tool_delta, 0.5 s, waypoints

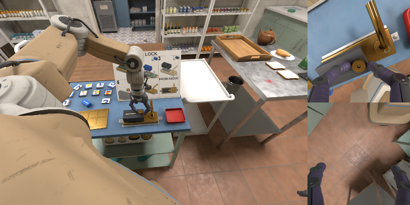R 568 531 6, 0 100 0, -74 0 67, 126, tips 0 -74 146, 0 74 147. L -73 538 419, -1 100 0, 95 1 -32, 33, tips 0 25 146, 0 -24 147. Base. Head 42 48. Camera 1478, 0 74 67, 100 0 0

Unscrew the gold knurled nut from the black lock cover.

R500500500500500500500 L500501500500500621501t500500500i500499500 B500500500
